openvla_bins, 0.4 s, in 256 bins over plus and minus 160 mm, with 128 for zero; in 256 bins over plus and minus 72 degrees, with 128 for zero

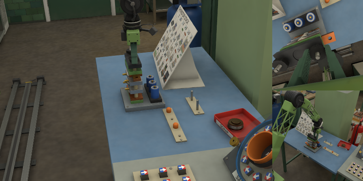R -6 -114 1499, 5 89 46, 3 46 -89, 35. Base. Camera 793, -5 -89 -46

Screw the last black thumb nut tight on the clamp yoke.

128 128 128 131 184 157 0 128 128 128
